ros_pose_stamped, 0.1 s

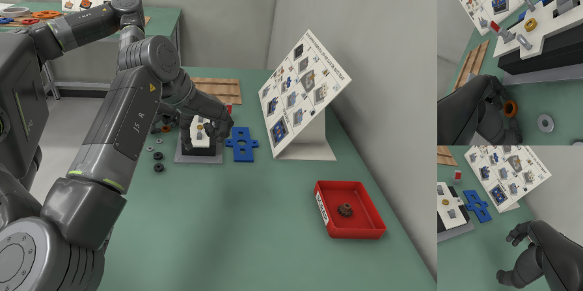R 482 -210 187, 0 0 -100, 96 28 0, 56, tips 15 12 125, 24 82 125, 6 82 125, -10 40 66, -21 39 59. L 419 111 -4, -5 13 -99, -93 -37 0, 24, tips 17 -20 106, 17 -74 107, 6 -44 74, -10 -41 66, -21 -39 60. Base. Camera 378 -688 557, 22 76 -62, 97 -24 4
right_pose: {position: {x: 0.4815, y: -0.2100, z: 0.1870}, orientation: {x: -0.602, y: -0.799, z: -0.002, w: 0.002}}
right_gripper: {position: 0.0555}
right_thumb: {thumb_x: 0.0147, thumb_y: 0.0115, thumb_z: 0.1246}
right_index: {index_x: 0.0239, index_y: 0.0822, index_z: 0.1253}
right_middle: {middle_x: 0.0059, middle_y: 0.0818, middle_z: 0.1251}
right_ring: {ring_x: -0.0100, ring_y: 0.0403, ring_z: 0.0657}
right_little: {little_x: -0.0212, little_y: 0.0394, little_z: 0.0592}
left_pose: {position: {x: 0.4192, y: 0.1106, z: -0.0037}, orientation: {x: -0.826, y: 0.559, z: 0.057, w: 0.040}}
left_gripper: {position: 0.0243}
left_thumb: {thumb_x: 0.0166, thumb_y: -0.0196, thumb_z: 0.1063}
left_index: {index_x: 0.0168, index_y: -0.0738, index_z: 0.1069}
left_middle: {middle_x: 0.0063, middle_y: -0.0440, middle_z: 0.0743}
left_ring: {ring_x: -0.0095, ring_y: -0.0407, ring_z: 0.0656}
left_little: {little_x: -0.0207, little_y: -0.0392, little_z: 0.0596}
base: {forward: 0.0000, left: 0.0000, turn_left: 0.000}

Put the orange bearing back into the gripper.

right_pose: {position: {x: 0.4815, y: -0.2100, z: 0.1869}, orientation: {x: -0.602, y: -0.799, z: -0.002, w: 0.002}}
right_gripper: {position: 0.0557}
right_thumb: {thumb_x: 0.0146, thumb_y: 0.0115, thumb_z: 0.1245}
right_index: {index_x: 0.0238, index_y: 0.0826, index_z: 0.1252}
right_middle: {middle_x: 0.0058, middle_y: 0.0819, middle_z: 0.1251}
right_ring: {ring_x: -0.0100, ring_y: 0.0402, ring_z: 0.0657}
right_little: {little_x: -0.0209, little_y: 0.0395, little_z: 0.0593}
left_pose: {position: {x: 0.4190, y: 0.1106, z: -0.0044}, orientation: {x: -0.826, y: 0.559, z: 0.058, w: 0.040}}
left_gripper: {position: 0.0190}
left_thumb: {thumb_x: 0.0166, thumb_y: -0.0236, thumb_z: 0.1063}
left_index: {index_x: 0.0168, index_y: -0.0698, index_z: 0.1079}
left_middle: {middle_x: 0.0063, middle_y: -0.0441, middle_z: 0.0743}
left_ring: {ring_x: -0.0095, ring_y: -0.0407, ring_z: 0.0657}
left_little: {little_x: -0.0205, little_y: -0.0392, little_z: 0.0597}
base: {forward: 0.0000, left: 0.0001, turn_left: 0.000}
